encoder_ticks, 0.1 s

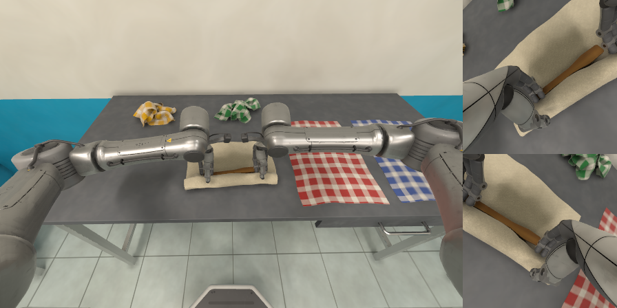R joints 65 48 -75 120 64 -83 80, 533 -104 843, -47 -5 -88, 88 8 -47, 33, tips 15 26 134, 25 76 136, 7 76 135, -11 76 131. L joints 56 41 -65 121 60 -95 89, 520 82 841, -47 -4 -88, -88 -8 48, 36, tips 14 -25 134, 25 -77 135, 6 -76 135, -11 -77 131. Torso joints 690. Base. Head 0 48. Camera 135 0 1386, 67 0 -75, 0 -100 0
2784,2591,1195,3412,2778,1101,2962,33,15,26,134,25,76,136,7,76,135,-11,76,131,2689,2520,1308,3422,2726,962,3065,36,14,-25,134,25,-77,135,6,-76,135,-11,-77,131,690,0,0,2048,2048,2594

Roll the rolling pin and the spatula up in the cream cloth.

2760,2606,1182,3467,2685,1105,3009,39,14,23,134,25,78,136,7,79,135,-11,79,131,2673,2527,1285,3474,2644,957,3104,41,14,-22,134,25,-80,135,6,-79,135,-11,-81,131,690,0,0,2048,2047,2594
